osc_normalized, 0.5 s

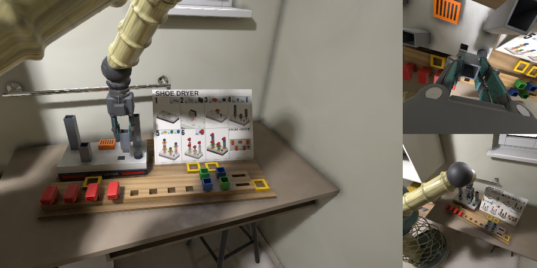R 695 -97 182, 1 0 -100, 48 -88 0, 31. Camera 72 -561 633, 83 24 -51, 32 -95 6

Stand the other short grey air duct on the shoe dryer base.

[-0.011, 0.133, -0.163, 0.000, 0.000, 0.000, 0.55]
